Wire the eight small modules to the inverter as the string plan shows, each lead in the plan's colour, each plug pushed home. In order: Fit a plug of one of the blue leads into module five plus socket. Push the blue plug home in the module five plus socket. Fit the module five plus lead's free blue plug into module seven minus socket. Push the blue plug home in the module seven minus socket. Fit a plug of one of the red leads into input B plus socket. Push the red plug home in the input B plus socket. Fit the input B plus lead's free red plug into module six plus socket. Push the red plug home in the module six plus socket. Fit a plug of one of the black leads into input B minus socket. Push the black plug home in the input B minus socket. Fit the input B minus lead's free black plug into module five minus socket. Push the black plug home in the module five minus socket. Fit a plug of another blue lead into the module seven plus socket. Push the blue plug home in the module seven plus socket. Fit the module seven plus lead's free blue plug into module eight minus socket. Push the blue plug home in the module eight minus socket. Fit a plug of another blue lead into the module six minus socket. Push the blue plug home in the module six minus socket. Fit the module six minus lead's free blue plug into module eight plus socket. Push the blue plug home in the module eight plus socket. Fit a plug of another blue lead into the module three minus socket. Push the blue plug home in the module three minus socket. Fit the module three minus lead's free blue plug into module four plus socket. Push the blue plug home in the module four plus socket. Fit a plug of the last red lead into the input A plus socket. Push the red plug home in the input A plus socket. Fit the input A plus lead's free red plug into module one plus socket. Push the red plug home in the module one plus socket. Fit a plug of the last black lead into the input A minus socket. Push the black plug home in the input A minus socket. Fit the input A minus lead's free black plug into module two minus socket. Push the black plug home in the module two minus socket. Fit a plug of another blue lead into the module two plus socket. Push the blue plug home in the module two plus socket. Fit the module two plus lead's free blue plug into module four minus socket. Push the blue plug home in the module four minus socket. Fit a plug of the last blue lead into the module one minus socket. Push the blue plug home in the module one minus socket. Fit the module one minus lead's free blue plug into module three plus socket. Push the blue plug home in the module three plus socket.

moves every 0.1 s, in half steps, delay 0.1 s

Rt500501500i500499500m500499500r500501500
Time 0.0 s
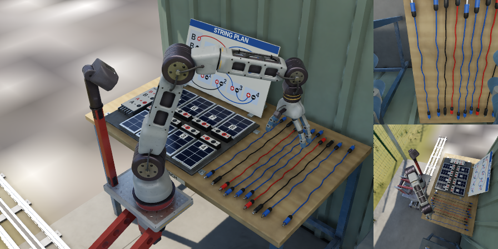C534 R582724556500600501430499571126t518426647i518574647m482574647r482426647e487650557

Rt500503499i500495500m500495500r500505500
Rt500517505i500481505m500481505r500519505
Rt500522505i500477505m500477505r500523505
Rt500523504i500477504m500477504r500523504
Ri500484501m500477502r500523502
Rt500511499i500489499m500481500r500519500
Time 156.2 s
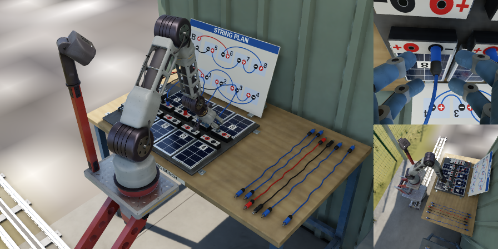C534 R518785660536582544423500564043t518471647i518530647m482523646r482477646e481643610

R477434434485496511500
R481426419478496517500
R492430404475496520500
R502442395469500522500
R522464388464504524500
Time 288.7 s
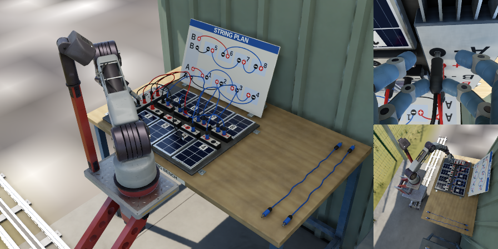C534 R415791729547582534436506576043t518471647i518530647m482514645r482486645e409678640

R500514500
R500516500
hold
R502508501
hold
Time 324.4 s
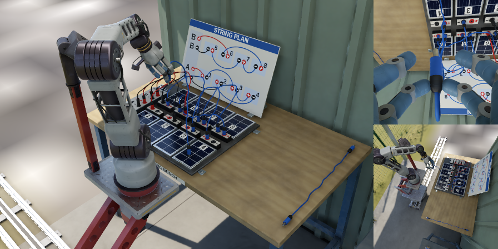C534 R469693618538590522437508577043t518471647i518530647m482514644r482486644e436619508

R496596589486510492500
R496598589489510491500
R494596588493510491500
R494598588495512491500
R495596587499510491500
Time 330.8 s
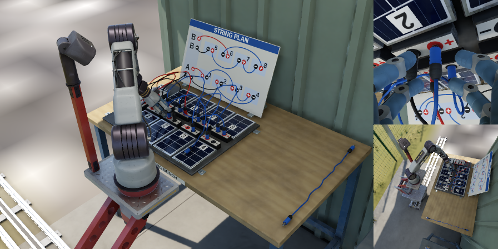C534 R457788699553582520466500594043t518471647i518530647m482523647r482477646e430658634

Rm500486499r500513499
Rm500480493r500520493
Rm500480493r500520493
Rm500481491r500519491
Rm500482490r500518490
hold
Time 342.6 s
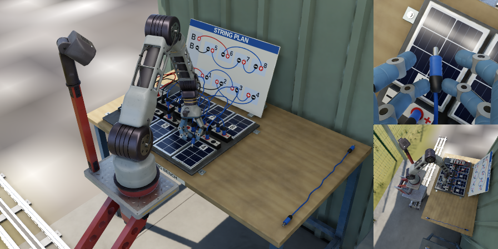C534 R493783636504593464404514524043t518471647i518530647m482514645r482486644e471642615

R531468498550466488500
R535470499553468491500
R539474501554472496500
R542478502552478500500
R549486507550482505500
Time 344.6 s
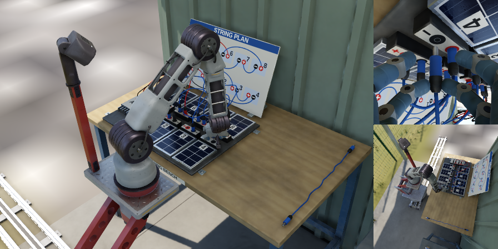C534 R518786642494574567400500491043t518471647i518530647m482514645r482486644e506647589

R499510497
R500508500
R500508500
R500508500
R500508500
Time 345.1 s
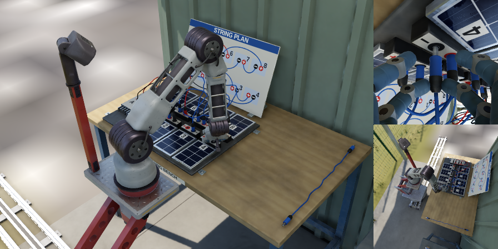C534 R517789641494573568400500491043t518471647i518530647m482514645r482486644e509650591

hold
hold
hold
R500506500
R500510500
R499514502
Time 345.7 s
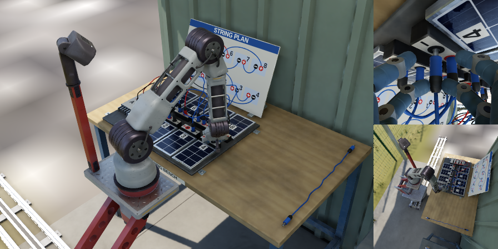C534 R517791641494573568400500491043t518471647i518530647m482514645r482486644e509651591

R499516502
hold
hold
hold
Rm500502499r500498499
Rm500510499r500490499
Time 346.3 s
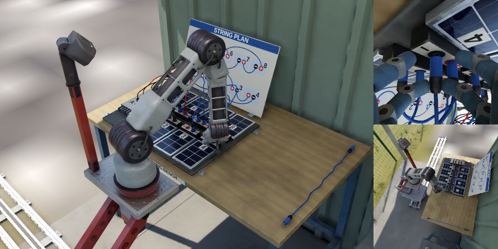C534 R517792642495573568400501491043t518471647i518530647m482514644r482486644e511653592

Rm500509498r500491498
Rm500510498r500490498
Rm500506502r500494502
Rm500502503r500499503
Rm500499504r500502504
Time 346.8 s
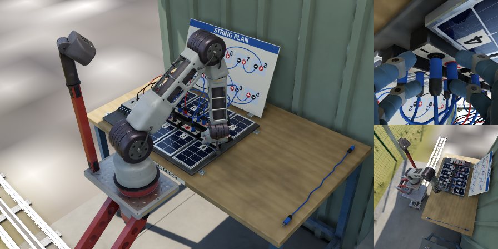C534 R517793642494573568400500491043t518471647i518530647m482525643r482474643e511653592

hold
hold
hold
hold
R500490500493498501500
R502478501485498500500
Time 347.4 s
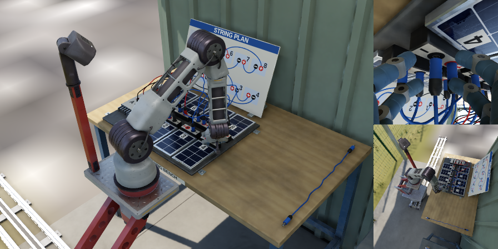C534 R517793642494573568400500491043t518471647i518530647m482523646r482477646e511653592

R501470503479500498500
R501474503482502497500
R501482503488500497500
R502494501
hold
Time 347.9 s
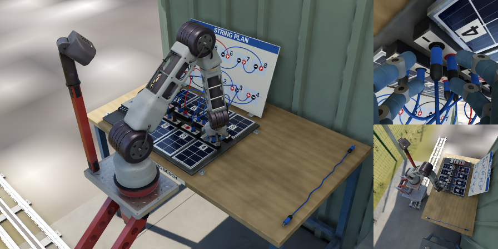C534 R517787642495582557400500491043t518471647i518530647m482523646r482477646e502644592

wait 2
Rm500491500r500509500
Rm500480493r500520493
Rm500480493r500520493
Rm500481491r500519491
Rm500482490r500518490
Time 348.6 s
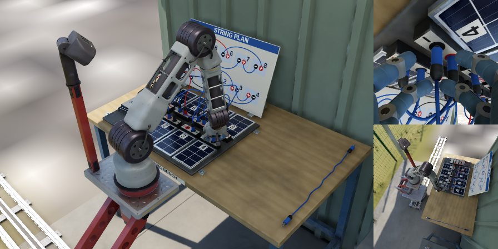C534 R518788642495582557400500491043t518471647i518530647m482509643r482491642e502644592

Rr500518490
Rm500482490r500518490
Rm500482490r500518490
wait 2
R498508499
R497516501
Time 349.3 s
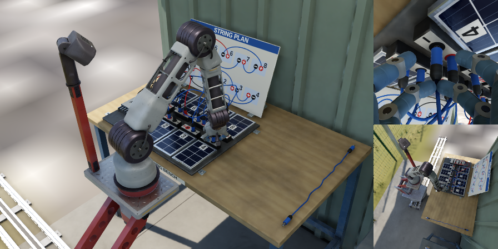C534 R518788642495582557400500491043t518471647i518530647m482508642r482493642e502644592

R498524499
R498530499
R497528501
R497532501r500518490
R498532499
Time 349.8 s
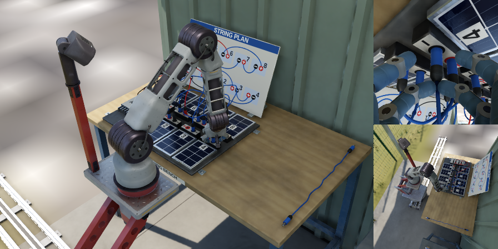C534 R517790642495581559400501491043t518471647i518530647m482510641r482492641e504646593

R498530499
R499514497
R497500497
R497496497
hold
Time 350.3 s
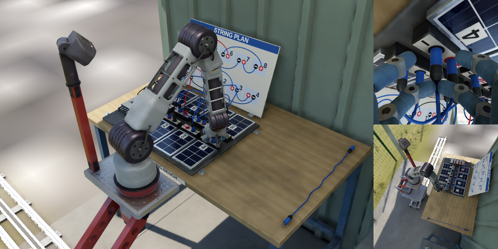C534 R517789642495581558400500491043t518471647i518530647m482508641r482492641e504646592

hold
Rr500519489
Rm500502500r500498500
Rm500510499r500490499
Rm500509498r500491498
Rm500514502r500486502
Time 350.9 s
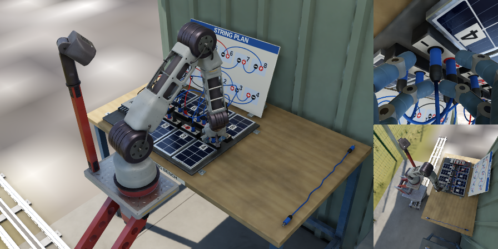C534 R517789642495582557400500491043t518471647i518530647m482512641r482488641e503645592

Rm500510505r500490505
Rm500505504r500495504
Rm500502504r500498504
hold
hold
Rm500499500
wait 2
R502482484
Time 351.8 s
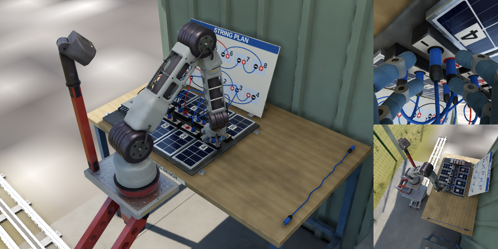C534 R517789642495582557400500491043t518471647i518530647m482523647r482477646e503645592

R505462467498500499500
R504442454494500493500
R504434452489500485500
R509418445481502473500
R518410440472504463500
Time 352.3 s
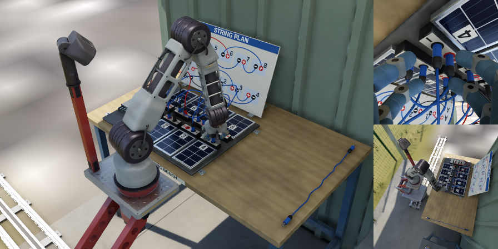C534 R518779633499584554401505491043t518471647i518530647m482523646r482477647e496635584

R531422429464508462500
R545446421462512467500
R547476433466512477500
R533494455477508488500
R518504482487504495500
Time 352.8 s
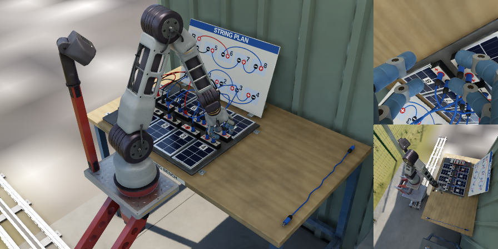C534 R527763615527592528405530492043t518471647i518530647m482523646r482477647e475621572

hold
R502500501
hold
hold
hold
R516504483490504498500
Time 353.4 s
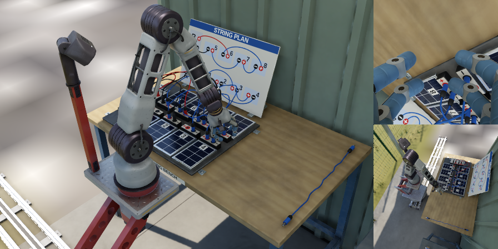C534 R530763612529593523405532492043t518471647i518530647m482523646r482477646e475621572

R535510462476510495500
R556516443464514494500
R568520428455518495500
R578522420447522498500
R583522417444526501500
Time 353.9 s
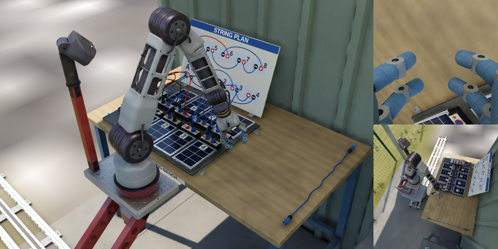C534 R542767599534594494406533493043t518471647i518530647m482523646r482477647e481624575

R583524417446528504500
R586526416448530507500
R588528417450534512500
R587528419455538514500
R583528419461540516500
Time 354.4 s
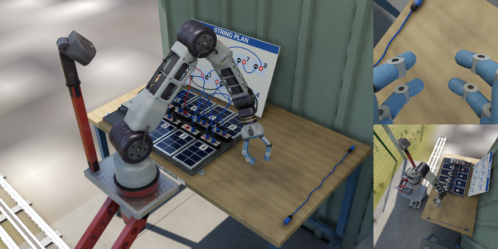C534 R563773576518582446403525505043t518471647i518530647m482523646r482477647e503640583

R578526424467540517500
R574526429474538515500
R569524431479536513500
R565524436484536513500
R560524438488536513500
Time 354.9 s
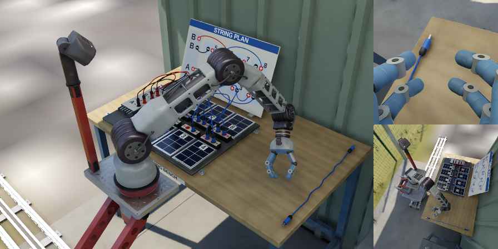C534 R581779557485567427407515533043t518471647i518530647m482523646r482477647e527666580

R554528442493534512500
R546534445495530511500
R536542454497528512500
R526548459500526511500
R515550469500522511500
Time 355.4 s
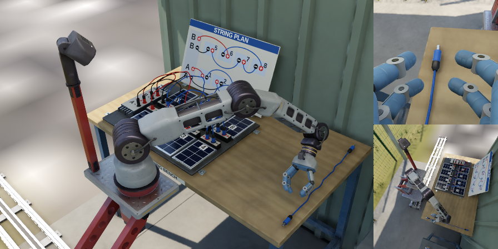C534 R592788544457560433419507558043t518471647i518530647m482523646r482477647e541694570

R506544479501516509500
R501534487501510509500
R499522491502506505500
R499512497501504503500
hold
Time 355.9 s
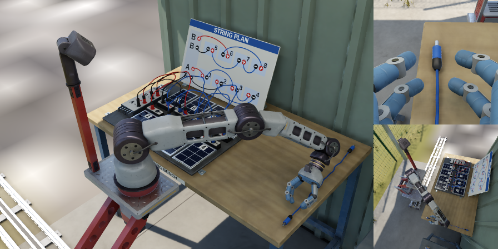C534 R593797540445558439426500567043t518471647i518530647m482523646r482477647e545715564

hold
hold
R489518489
R479536478
R472540469500498500500
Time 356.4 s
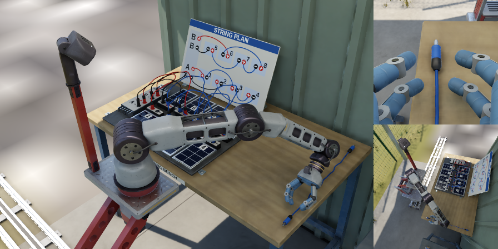C534 R591799538445558439426500567043t518471647i518530647m482523646r482477647e545715563

R472530469
R473518472
R479508478
R488502487
hold
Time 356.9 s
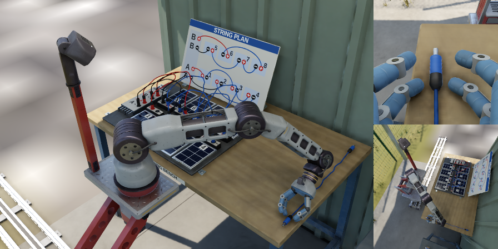C534 R585805532445557439426500567043t518471647i518530647m482523646r482477647e545710560

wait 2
Rm500486498r500513499
Rm500480493r500520493
Rm500480493r500520493
Rm500481491r500519491
Rm500481491r500519491
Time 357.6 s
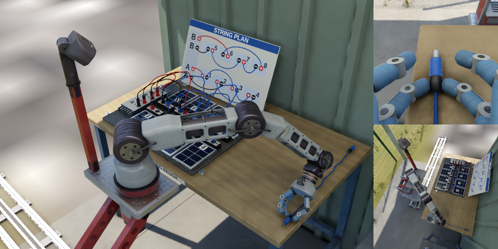C534 R585805531446558439426500567043t518471647i518530647m482514645r482485645e545710560

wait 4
R498470499500502500500
R492436499501504498500
R476400495500512496500
R458384492499520491500
R446370489498528488500
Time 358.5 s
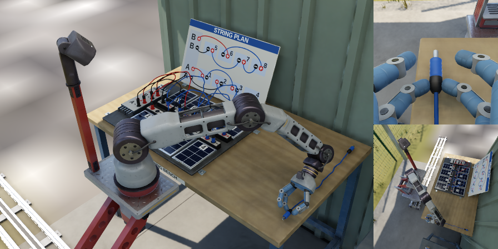C534 R582794531444558441428501569043t518471647i518530647m482514644r482486645e544698559

R442368489499530487500
R440368488498532484500
R439366490499534482500
R439366490498534478500
R437368490499534476500
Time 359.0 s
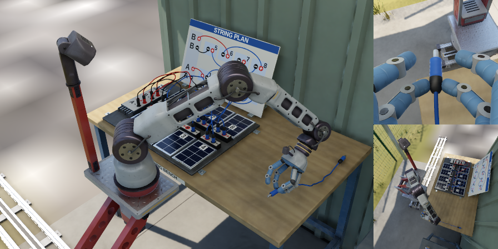C534 R568761529439566455449511585043t518471647i518530647m482514644r482486645e530662552

R438366492500536474500
R441368496500536474500
R444366501499534470500
R445366508501532466500
R451366519502530464500
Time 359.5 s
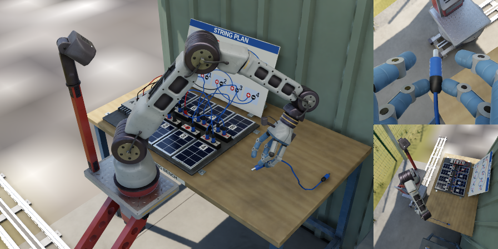C534 R553727528446580473481520596043t518471647i518530647m482514644r482486645e503632545

R459374531502526464500
R468396541502518468500
R471420549504512474500
R476448548505506483500
R478462543505502489500
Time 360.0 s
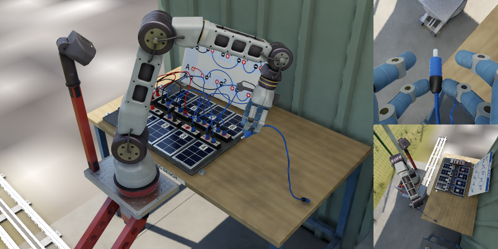C534 R544698536468593483506519598043t518471647i518530647m482514644r482486645e472616546

R481474542503502493500
R479476541503502493500
R476478542503500493500
R476478542505498493500
R478480543505500493500
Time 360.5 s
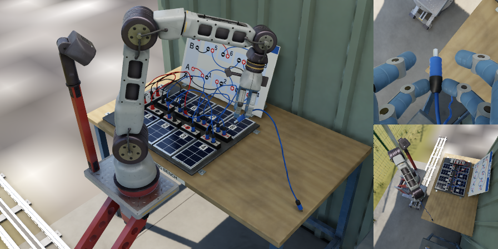C534 R538691547476596487509516598043t518471647i518530647m482514644r482486645e460613548

R478480543505500493500
R478480543505500493500
R476480542507498494500
R476480542507498494500
R476480542507498494500
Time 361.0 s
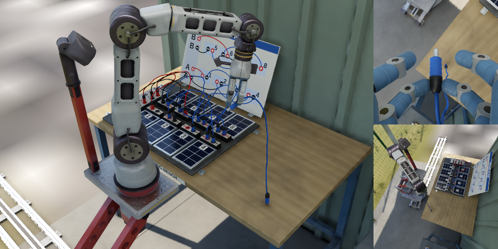C534 R532685559482598491509511599043t518471647i518530647m482514644r482486645e451612548

R476482542505500493500
R476482542505500493500
R474482543507498494500
R474482543509498495500
R473484541508498497500
